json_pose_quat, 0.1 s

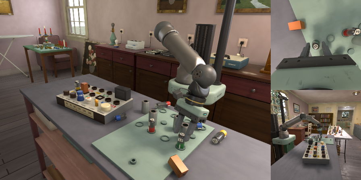R 609 302 72, 29 -8 -95, -26 -97 0, 41. Base. Camera 1118 555 460, -67 -65 -37, -70 71 2
{"arm": {"position": [0.609, 0.302, 0.072], "rotation": [0.020, 0.979, -0.130, 0.153], "gripper": 0.041}, "base": [0.000, 0.000, 0.000]}

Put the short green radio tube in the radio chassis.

{"arm": {"position": [0.608, 0.302, 0.055]}}
